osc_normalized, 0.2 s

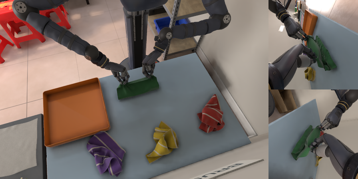R 398 -235 104, 60 0 -80, -1 100 0, 0, tips 14 49 123, 24 58 126, 6 62 125, -10 43 56, -22 42 51. L 399 -62 103, 60 0 -80, -1 100 0, 0, tips 15 -48 124, 24 -59 126, 6 -60 125, -10 -43 56, -22 -42 51. Base. Camera 829 -262 847, -44 10 -89, 28 96 -3

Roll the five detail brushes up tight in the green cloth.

[-0.047, 0.000, -0.036, -0.002, -0.104, 0.002, 1.00, 0.000, 0.000, 0.000, 0.000, 0.000, 0.000, 0.000, 0.000, 0.000, 0.000, 0.000, 0.000, 0.000, 0.000, 0.000, -0.054, 0.001, -0.034, 0.002, -0.100, 0.008, 1.00, 0.000, 0.000, 0.000, 0.000, 0.000, 0.000, 0.000, 0.000, 0.000, 0.000, 0.000, 0.000, 0.000, 0.000, 0.000, 0.000, 0.000, 0.000]
